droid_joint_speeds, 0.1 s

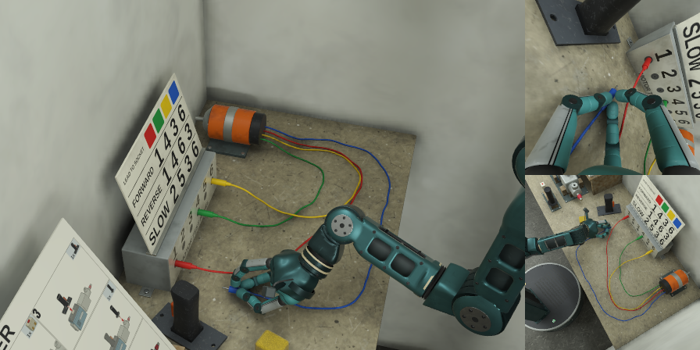R joints 34 0 103 41 -84 29, 508 -157 844, 78 -24 -58, 2 -91 41, 7, tips 0 -9 149, 12 7 152, -10 6 151. Torso joints 686. Camera 490 831 2063, -1 -73 -69, -100 0 1

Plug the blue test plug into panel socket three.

[0.04, 0.16, 0.55, 0.01, -0.56, 0.45, 0.84, 0.000, 0.000, 0.000, 0.000, 0.000, 0.000, 0.000, 0.000, 0.000, 0.001]
